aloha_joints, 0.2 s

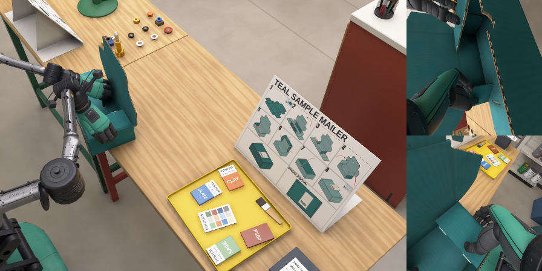R joints 105 23 -90 89 72 -102 150, 573 -52 910, 19 32 -93, 17 -94 -29, 62, tips 15 10 124, 21 89 125, 4 86 125, -12 83 122, -27 83 111. L joints 98 44 -95 97 48 -42 -8, 667 120 874, 60 32 -73, -42 91 5, 0, tips 9 -36 124, 19 -50 125, 5 -48 124, -12 -45 121, -26 -48 108. Torso joints 181. Base. Camera 274 -984 2048, 38 48 -79, 79 -61 0
[1.712, 0.761, -1.658, 1.687, 0.844, -0.732, -0.144, 0.00, 0.009, -0.036, 0.124, 0.019, -0.050, 0.125, 0.005, -0.048, 0.124, -0.012, -0.045, 0.121, -0.026, -0.048, 0.108, 1.835, 0.394, -1.573, 1.556, 1.256, -1.781, 2.626, 0.65, 0.015, 0.010, 0.124, 0.021, 0.089, 0.125, 0.004, 0.086, 0.125, -0.012, 0.083, 0.122, -0.027, 0.083, 0.111, 0.181, 0.000, 0.000, 0.000]

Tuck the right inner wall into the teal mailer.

[1.707, 0.745, -1.663, 1.676, 0.863, -0.732, -0.146, 0.00, 0.019, -0.068, 0.110, 0.019, -0.034, 0.117, 0.005, -0.044, 0.122, -0.012, -0.043, 0.119, -0.027, -0.049, 0.109, 1.861, 0.309, -1.641, 1.515, 1.209, -1.840, 2.633, 0.53, 0.016, 0.018, 0.124, 0.021, 0.083, 0.125, 0.004, 0.085, 0.125, -0.013, 0.082, 0.122, -0.028, 0.084, 0.109, 0.180, 0.000, 0.000, 0.000]
